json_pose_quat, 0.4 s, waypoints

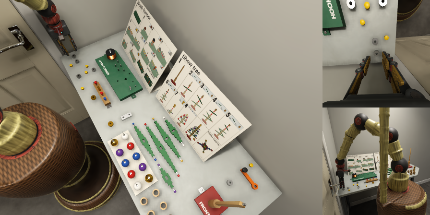R 449 391 63, 2 8 -100, -98 21 0, 40. Base. Camera 289 -555 877, 32 33 -89, 73 -68 1
{"arm": {"position": [0.449, 0.391, 0.063], "rotation": [0.031, -0.627, 0.778, 0.026], "gripper": 0.040}, "base": [0.000, 0.000, 0.000]}

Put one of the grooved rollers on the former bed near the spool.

{"arm": {"position": [0.448, 0.388, 0.034]}}
